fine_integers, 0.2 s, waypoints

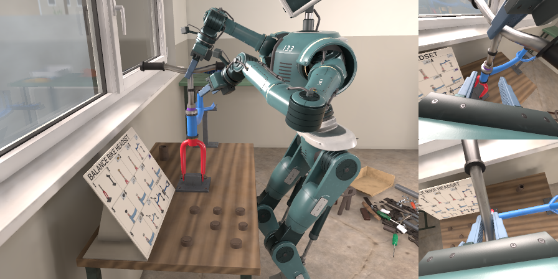R 462 -34 447, 46 -10 -88, -22 -97 0, 21. L 403 54 398, 47 -71 -53, -83 -55 0, 48. Base. Camera 562 1264 662, -12 -93 -34, -99 14 -2
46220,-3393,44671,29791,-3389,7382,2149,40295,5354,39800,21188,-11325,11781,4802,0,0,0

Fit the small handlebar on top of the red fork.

46151,-3370,44408,29787,-3396,7402,0,40293,5361,39833,21209,-11339,11772,4802,-2,1,0
